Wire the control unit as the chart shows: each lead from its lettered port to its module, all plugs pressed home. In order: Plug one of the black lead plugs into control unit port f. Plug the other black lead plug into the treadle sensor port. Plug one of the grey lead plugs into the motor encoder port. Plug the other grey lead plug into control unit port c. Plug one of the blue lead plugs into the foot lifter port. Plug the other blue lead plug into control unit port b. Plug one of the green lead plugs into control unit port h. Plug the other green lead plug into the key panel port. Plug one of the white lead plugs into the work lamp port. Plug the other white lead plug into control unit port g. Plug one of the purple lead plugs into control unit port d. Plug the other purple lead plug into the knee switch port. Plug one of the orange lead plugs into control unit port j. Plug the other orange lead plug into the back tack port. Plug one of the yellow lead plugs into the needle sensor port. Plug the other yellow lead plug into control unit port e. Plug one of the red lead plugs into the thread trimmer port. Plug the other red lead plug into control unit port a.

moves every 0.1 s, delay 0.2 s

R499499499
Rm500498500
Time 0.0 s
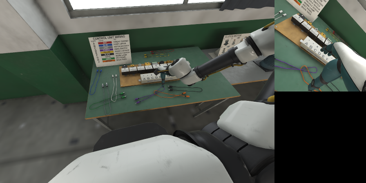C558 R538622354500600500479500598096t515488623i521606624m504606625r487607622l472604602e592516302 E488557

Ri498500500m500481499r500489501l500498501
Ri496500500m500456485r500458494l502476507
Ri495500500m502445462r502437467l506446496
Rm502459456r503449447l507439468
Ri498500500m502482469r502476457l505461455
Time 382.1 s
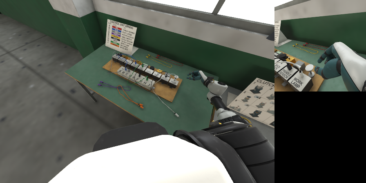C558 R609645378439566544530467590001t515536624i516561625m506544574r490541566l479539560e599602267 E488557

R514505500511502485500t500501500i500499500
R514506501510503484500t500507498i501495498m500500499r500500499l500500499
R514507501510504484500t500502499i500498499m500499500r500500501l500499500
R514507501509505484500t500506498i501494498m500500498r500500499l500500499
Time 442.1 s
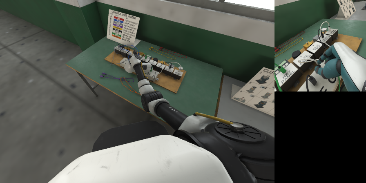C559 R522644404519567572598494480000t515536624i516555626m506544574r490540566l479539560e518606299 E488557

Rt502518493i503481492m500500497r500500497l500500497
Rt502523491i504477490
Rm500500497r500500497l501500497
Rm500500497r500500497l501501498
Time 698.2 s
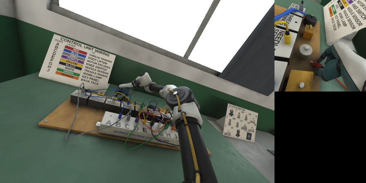C524 R497586389491598481404496527008t516531624i515565626m506543574r490540566l479539560e555530322 E448510

Ri500497500
Rt499503500i500496500
Rt499505500
Ri500496500
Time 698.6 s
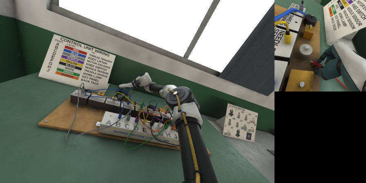C524 R497586389491598481404496527005t515532625i516561626m506543574r490540566l479539560e555530322 E448510

Rt500506500i501496500
Rt499503499i500499500
Rt500509497i501493498m500500499r500500499l500500499
Rt501515495i502487495m500500497r500500497l501500497
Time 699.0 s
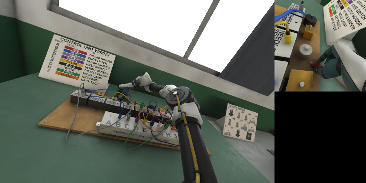C524 R497586389491598481404496527003t515533625i516559626m506543574r490540566l479539560e555530322 E448510

Rt501519493i503484493
Rm500500497r500500497
R500501497i502484494m500500497r500500497l501500498
Ri502484494m500500497l500500498
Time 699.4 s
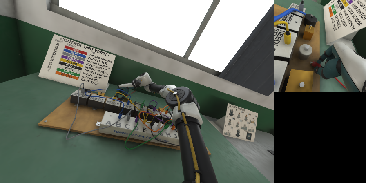C524 R497586389491598481404496527001t516535624i516558625m506544571r491540563l479539557e555530322 E448510

Rm500500497r500500497l500500498
R500500498m500500497r500500497l500500498
hold
Rm500500497r499501498l500501498
hold
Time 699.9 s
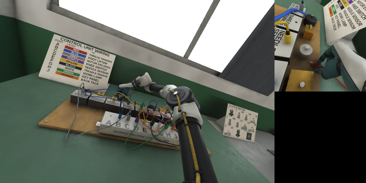C524 R497586389491598481404496527001t516535624i516558625m506544567r491540559l479539554e555530322 E448510

hold
R500499498m500501498r500501499l500501499
R500497498
R500495498
R500492497r500501499l500501499
R500490497t501512496i502488496
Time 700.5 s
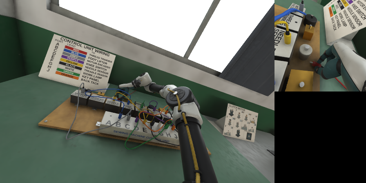C524 R497585389491598481404497527001t515535624i516558625m507545563r490541557l478541552e555529321 E448510

R500489497t501508498i501492498r500501499
R501489498
R501488498
R500488498m500500501r500501501
